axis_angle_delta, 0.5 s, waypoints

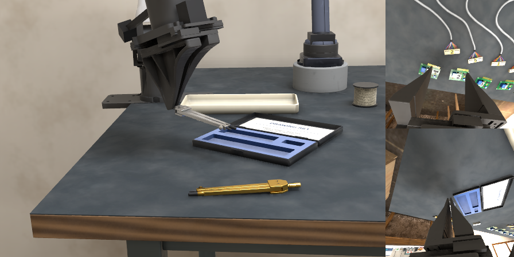R 313 -247 59, 20 21 -96, -72 70 0, 3. L 398 297 113, -5 4 -100, -2 100 4, 75. Camera 1017 -160 237, -95 -8 -29, -7 100 -4

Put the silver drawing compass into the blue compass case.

right position: 0.9 4.9 -1.7; rotation: -0.11 0.10 0.99 10.4; gripper: 0.0
